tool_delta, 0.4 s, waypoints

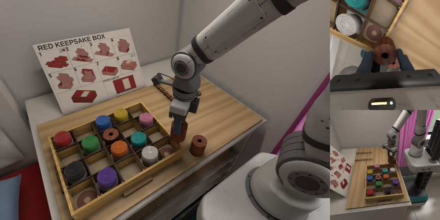R 70 438 404, 0 100 0, 36 0 93, 53. Base. Camera 593, 3 68 73, 100 -5 0

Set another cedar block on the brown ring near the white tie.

R523463508501500493490 B500500500
